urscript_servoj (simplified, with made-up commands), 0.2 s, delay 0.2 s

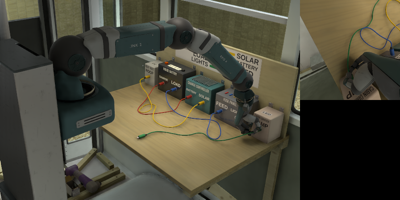R joints 12 80 52 31 -123, 733 -186 43, 42 -61 -67, -10 71 -70, 0, tips 20 38 105, 19 53 108, 7 45 62. Torso joints 834. Base. Camera -417 -890 806, 58 68 -44, 76 -65 1
servoj([0.2160, 1.3994, 0.9163, 0.5381, -2.1469])
rq_move(255)
set_thumb([0.020, 0.038, 0.105])
set_index([0.019, 0.053, 0.108])
set_middle([0.007, 0.045, 0.062])
set_torso([0.834])
set_base([0.000, 0.000, 0.0000])

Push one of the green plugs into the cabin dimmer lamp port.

servoj([0.2178, 1.3809, 0.9464, 0.5188, -2.1398])
set_thumb([0.020, 0.057, 0.095])
set_index([0.023, 0.035, 0.095])
set_middle([0.007, 0.046, 0.062])
set_base([0.000, 0.000, 0.0008])
